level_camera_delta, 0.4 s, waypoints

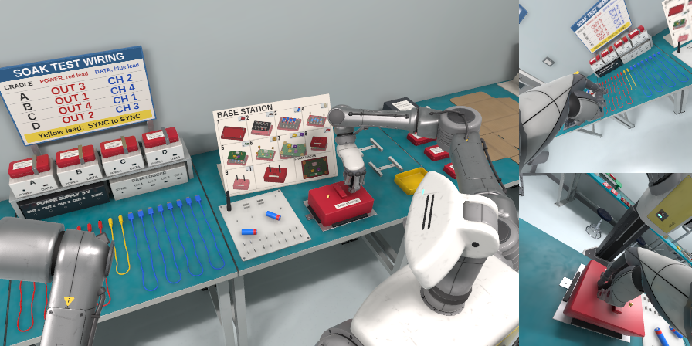R 295 917 1014, -1 100 0, 25 0 -97, 5, tips 17 38 134, 26 60 135, 6 60 135, -11 46 60. L -346 609 434, 0 100 0, 54 0 -84, 0, tips 27 -85 103, 30 -114 134, 6 -44 70, -11 -41 63. Base. Camera 998, -1 65 76, 100 1 0

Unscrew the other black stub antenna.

R499500499500446498495t500516494i498493497m500494497r500500500 L500500499500500500500t500500500i501496498m501500499r500501501 B500500500
